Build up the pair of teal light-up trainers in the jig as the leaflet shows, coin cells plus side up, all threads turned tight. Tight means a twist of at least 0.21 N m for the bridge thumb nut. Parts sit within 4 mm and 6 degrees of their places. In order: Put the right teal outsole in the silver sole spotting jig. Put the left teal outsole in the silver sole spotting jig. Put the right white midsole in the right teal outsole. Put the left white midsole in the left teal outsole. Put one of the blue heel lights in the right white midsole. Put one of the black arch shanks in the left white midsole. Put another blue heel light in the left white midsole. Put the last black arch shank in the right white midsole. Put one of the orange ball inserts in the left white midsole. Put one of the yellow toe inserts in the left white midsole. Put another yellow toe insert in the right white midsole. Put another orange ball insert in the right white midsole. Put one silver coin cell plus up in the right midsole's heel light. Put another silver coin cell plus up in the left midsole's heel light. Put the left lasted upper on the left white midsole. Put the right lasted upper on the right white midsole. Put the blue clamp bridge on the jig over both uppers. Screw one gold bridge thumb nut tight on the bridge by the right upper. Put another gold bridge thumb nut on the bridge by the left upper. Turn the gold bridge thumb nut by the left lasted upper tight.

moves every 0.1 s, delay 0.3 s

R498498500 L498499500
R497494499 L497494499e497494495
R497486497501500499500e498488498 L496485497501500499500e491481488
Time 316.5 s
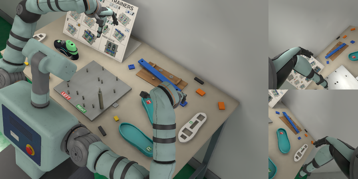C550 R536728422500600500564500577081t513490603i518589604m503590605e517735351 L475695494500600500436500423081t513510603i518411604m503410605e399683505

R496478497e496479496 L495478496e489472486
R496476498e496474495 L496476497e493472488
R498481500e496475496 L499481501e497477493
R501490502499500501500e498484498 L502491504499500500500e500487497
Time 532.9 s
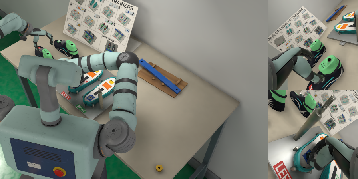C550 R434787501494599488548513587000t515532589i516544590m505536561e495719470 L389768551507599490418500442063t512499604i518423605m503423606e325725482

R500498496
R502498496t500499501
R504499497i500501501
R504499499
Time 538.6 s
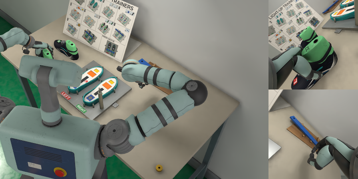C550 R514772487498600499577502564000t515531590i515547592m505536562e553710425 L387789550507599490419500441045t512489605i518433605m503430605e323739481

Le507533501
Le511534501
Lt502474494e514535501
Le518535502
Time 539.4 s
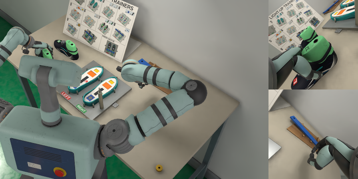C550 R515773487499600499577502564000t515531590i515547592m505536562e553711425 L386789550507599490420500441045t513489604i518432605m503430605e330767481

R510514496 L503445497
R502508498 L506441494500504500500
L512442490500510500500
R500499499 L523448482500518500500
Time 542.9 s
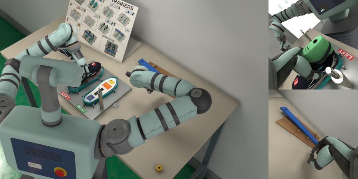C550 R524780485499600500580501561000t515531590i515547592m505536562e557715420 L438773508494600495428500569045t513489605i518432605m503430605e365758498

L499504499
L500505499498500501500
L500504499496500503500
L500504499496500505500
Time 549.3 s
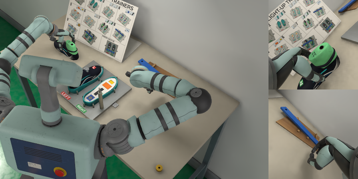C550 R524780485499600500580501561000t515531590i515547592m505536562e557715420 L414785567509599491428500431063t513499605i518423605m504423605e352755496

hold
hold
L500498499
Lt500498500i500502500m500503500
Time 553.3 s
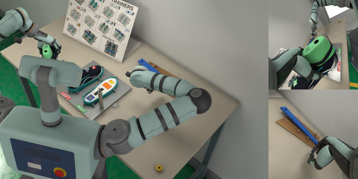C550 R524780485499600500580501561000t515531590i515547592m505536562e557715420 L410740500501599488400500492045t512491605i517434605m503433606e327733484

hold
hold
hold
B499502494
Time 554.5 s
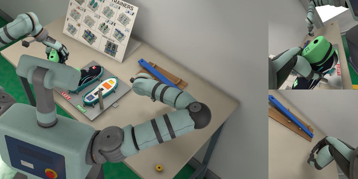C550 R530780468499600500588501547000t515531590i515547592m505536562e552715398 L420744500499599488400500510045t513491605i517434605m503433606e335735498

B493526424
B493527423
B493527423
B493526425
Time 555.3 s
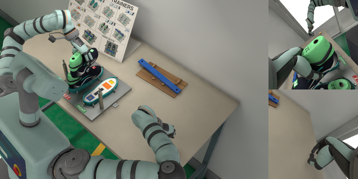C550 R532780417499600500600501503000t515531590i515547592m505536562e521715345 L448744495493599489415500552045t513491605i517434605m503433606e370735530

B496515457
B496511466
B497508477
B499505488
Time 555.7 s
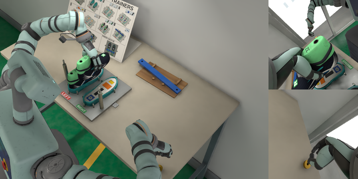C550 R527780399500600500599500487000t515531590i515547592m505536562e504715330 L456744490492599491425500566045t513491605i517434605m503433606e386735537

hold
hold
hold
hold
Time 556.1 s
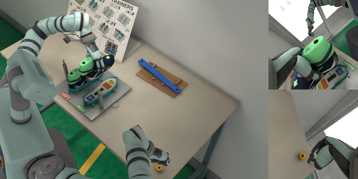C550 R525780394500600500598500482000t515531590i515547592m505536562e499715326 L459744488491599491428500569045t513491605i517434605m503433606e391735539

hold
hold
hold
hold
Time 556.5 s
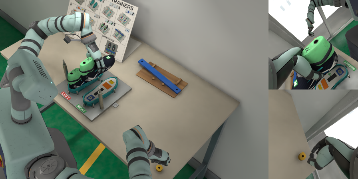C550 R525780394499600500598501482000t515531590i515547592m505536562e499715326 L459744488491599491428500569045t513491605i517434605m503433606e390735539

L499507499
L498519499
L498532500
L498541500t500474495
L498544500
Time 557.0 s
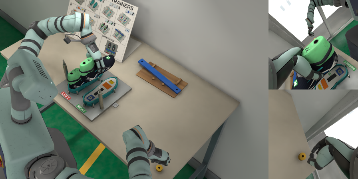C550 R525780394499600500598501482000t515531590i515547592m505536562e499715326 L459747488491599491428500569045t513491605i517434605m503433606e389737539

L498541500
L499531499
L499519499
L499508499e499511499
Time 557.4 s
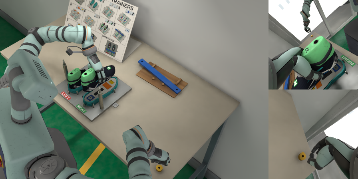C550 R525780394499600500598501482000t515531590i515547592m505536562e499715326 L458766488491599491428500569045t512491605i517434605m503433606e385749539

hold
hold
hold
hold
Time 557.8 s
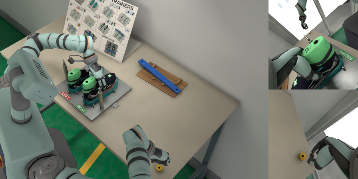C550 R525780394499600500598501482000t515531590i515547592m505536562e499715326 L458774488491599491428500569045t511491605i517434605m503433606e384753538

hold
L499497499
Lt503474495
L500497499
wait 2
L498497498503500497500
L498497497506501494500
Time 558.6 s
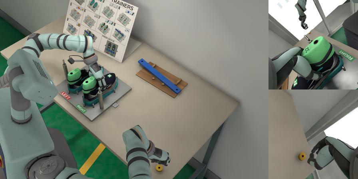C550 R525780394499600500598501482000t515531590i515547592m505536562e499715326 L459774488491599491428500569045t512491605i517434605m503433606e384753538

L498498496507501493500
L498499496506500493500
L498501498504500496500
L499504499501500499500
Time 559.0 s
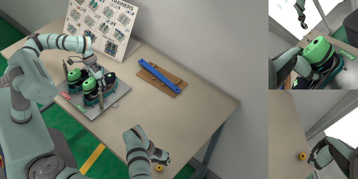C550 R525780394499600500598501482000t515531590i515547592m505536562e499715326 L459774488497600497428500570045t512491605i517434605m503433606e383753538

L500505499498500502500
L499504500496500504500
L499504500496500504500
L499504499496500504500
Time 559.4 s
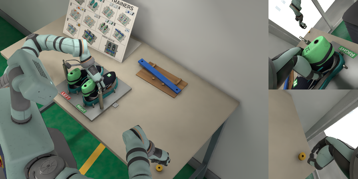C550 R525780394499600500598501482000t515531590i515547592m505536562e499715326 L459776487502600501428501569045t513491605i517434605m503433606e382754538

L500504500496500504500
L500504501496500504500
L500504500
L500504500
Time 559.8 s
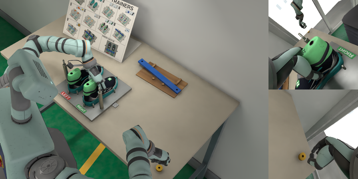C550 R525780394499600500598501482000t515531590i515547592m505536562e499715326 L459778487495600494428501569045t513491605i517434605m503433606e383756538

hold
hold
L499498500
L499492500
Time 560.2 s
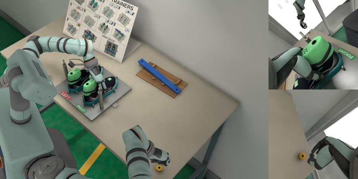C550 R525780394499600500598501482000t515531590i515547592m505536562e499715326 L459778487493599491428501569045t513492605i517435605m503433605e383756538

L500489500
L499487499
L498490499
hold
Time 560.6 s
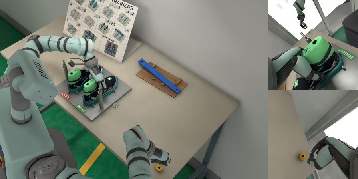C550 R526780395499600500598501482000t515531590i515547592m505536562e499715326 L459776487492599491428501569045t513491605i517434605m503433605e384754538

hold
hold
hold
L499496499503501497500
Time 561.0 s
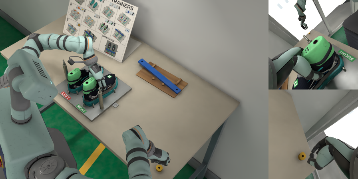C550 R525780394499600500598501482000t515531590i515547592m505536562e499715326 L459774487492599491428500569045t513491605i517434605m503433605e384753538

L498496498507501494500
L497496498508501493500
L497496499507501493500
L497500499505501495500
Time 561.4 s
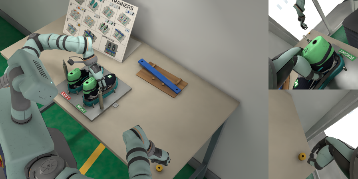C550 R525780394499600500598501482000t515531590i515547592m505536562e499715326 L459774487497600497429500570045t513491605i517434605m503433605e384753538

L498504499e500509498
L499505499499500501500e502510498
L500505500497500503500t500473494e502507499
L500505500495500505500e503505499
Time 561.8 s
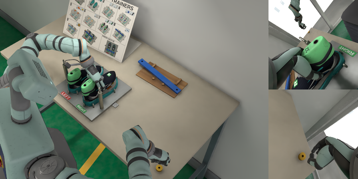C550 R525780394499600500598501482000t515531590i515547592m505536562e499715326 L458775487504600504429500571045t513491605i517434605m503433605e382754538

L500504500495500505500e503504499
L500503500496500504500
L500503500496500504500
L500502500
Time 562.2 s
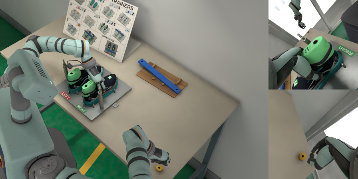C550 R525780394499600500598501482000t515531590i515547592m505536562e499714326 L459778487498600497429500571045t511491604i517434605m503433606e383756538

Lt503474495
L499499500
hold
L499498500
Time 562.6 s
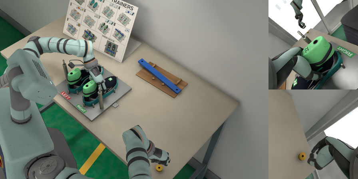C550 R525780394500600500598501482000t515531590i515547592m505536562e499714326 L459779487494600494429500571045t511491604i517434605m503433606e383757537

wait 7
Lt503475495i500515497
L499499500t501488499i500507499m500504499
L499500500t500501500i499500500m500500501
Li500499500m500499500
Lt500502500i500499500m500499500
Lt500502500i500498500m500498500
L499498499t500503500i500497500m500497500
L499489499t500503500i500494500m500495500
L499478500t501501500i500496500m500497499
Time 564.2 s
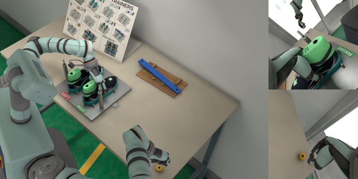C550 R525780394499600500598501482000t515531590i515547592m505536562e499715326 L459780488494600494429500571050t512494604i518432605m503430606e383757537

L499463499
L501454500500499500500t501499500
L513457505500492499500
L526468511501484499500
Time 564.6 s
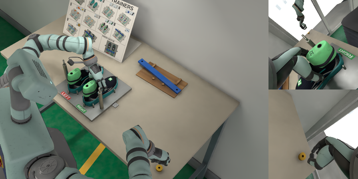C550 R525780394499600500598501482000t515531590i515547592m505536562e499714326 L459770488494600494429500571056t512496604i517427606m503427605e385751539

L539486517502477499500
L547502521502471498500e528502495
L551509522503469498500e531506493
L552510522504468498500e533503491
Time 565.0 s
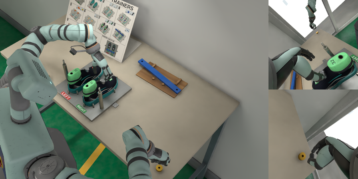C550 R525780394500600500598500482000t515531590i515547592m505536562e499714326 L470757492496600494415500553056t513495604i517427606m503427605e393742538

L551509521504468498500e536501488
L551509521504468498500e540502484
L552510522504468499500
L553510522505468499500
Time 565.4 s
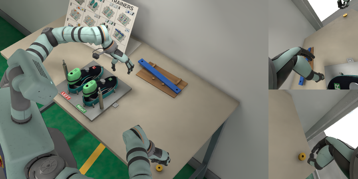C550 R525780394500600500598501482000t515531590i515547592m505536562e499714326 L493762502499600497400499508056t513495604i517427606m503426605e407742534

L553511521505468500500
L551511521504469500500
L544515519504473500500
L536520515504478500500
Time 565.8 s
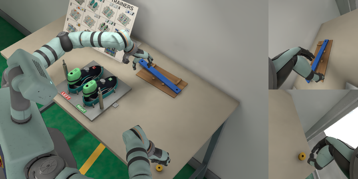C550 R525780394500600500598500482000t515531590i515547592m505536562e499714326 L517766512497600501408498461056t513495604i517427606m503426605e427741523

L520521508503487499500
L506518503503495498500
L500511502502498499500
hold
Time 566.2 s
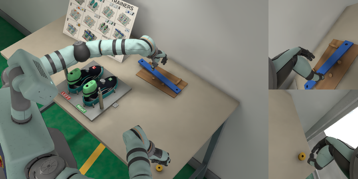C550 R526780394499600500598501482000t515531590i515547592m505536562e499714326 L533774519495600503425498434056t513495604i517427606m503426605e443739507

hold
hold
hold
hold
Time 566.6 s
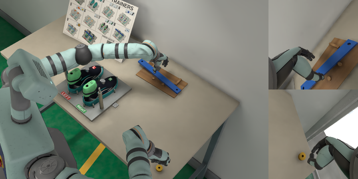C550 R525780394499600500598501482000t515531590i515547592m505536562e499714326 L534777519495600505426500432056t513495604i517427606m503426605e443741506

L497499500
hold
L497499500
hold
hold
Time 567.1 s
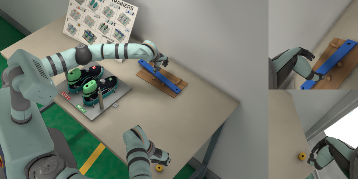C550 R525780394499600500598501482000t515531590i515547592m505536562e499714326 L533777519495600505426500432056t513495604i517427606m503426605e443741506

L497488500
L494477502
L485469510
L475467518499500499500
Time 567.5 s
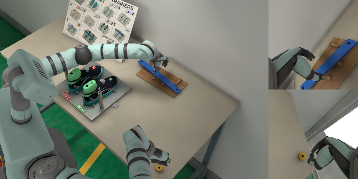C550 R526780394499600500598501482000t515531590i515547592m505536562e499714326 L533777519495600505426500432056t513495604i517427606m503426605e443740506

L463477527
L454491534
L450500534498500500500e455504537
L448503528498500499500
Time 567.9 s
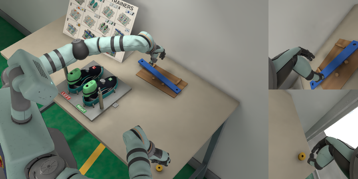C550 R526780394499600500598501482000t515531590i515547592m505536562e499714326 L526764525497600504426501432056t513495604i517427606m503426605e434737517

L449504506498500499500
L453504482498500500500
L465503462498499500500
L479504448
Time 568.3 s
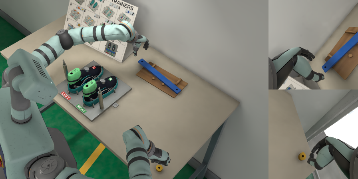C550 R525780394499600500598501482000t515531590i515547592m505536562e499714326 L504765538499600503426501432056t513495604i517427606m503426605e413739532

L487507443498500501500
L490512445
L491523456
L493532469498500500500
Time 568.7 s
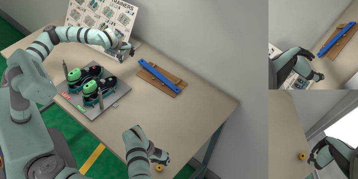C550 R525780394499600500598501482000t515531590i515547592m505536562e499714326 L491767520500600502427502432056t513495604i517427606m503426605e408738534

L496530484
L498521494
L499510498
L499502499500500500500
